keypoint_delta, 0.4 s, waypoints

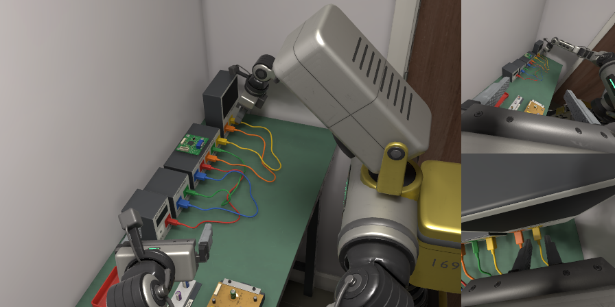R -26 1006 1326, -37 92 15, 37 -1 93, 26. L -135 671 573, 9 43 90, 100 -8 -6, 110. Base. Camera 1071, -4 66 75, 100 6 0

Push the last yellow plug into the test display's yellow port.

R518446439491499487501499514 L500500500 B500500500
